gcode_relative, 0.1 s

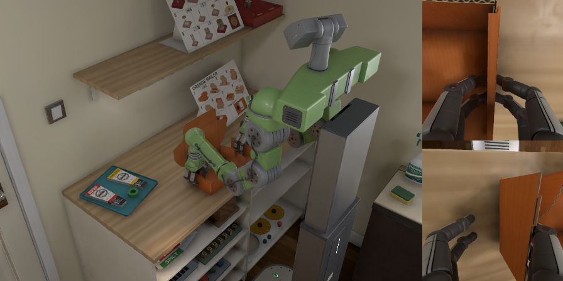R 470 -230 39, 1 24 -97, 4 97 24, 60, tips 18 -38 146, 18 38 147, -18 38 147, -18 -38 146. L 495 108 30, 1 0 -100, 3 100 0, 3, tips 18 8 142, 18 -11 142, -18 -12 142, -18 7 141. Base. Camera -556 1216 1357, 53 -62 -58, -76 -65 0

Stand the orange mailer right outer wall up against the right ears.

T1 G91 G1 X0.6 Y5.7 Z-2.9
T2 G91 G1 X0.0 Y0.0 Z0.0 A0.0 B0.0 C0.0 S0.0
